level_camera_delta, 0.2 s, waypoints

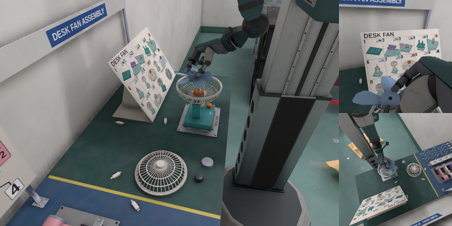R 71 364 675, -49 80 -34, -57 0 82, 16, tips 15 25 124, 15 68 125, 6 45 63. Base. Camera 608, -2 63 78, 100 4 0

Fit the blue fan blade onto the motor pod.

R529509527500508500486t500510498i501490498m500500500 B500500500
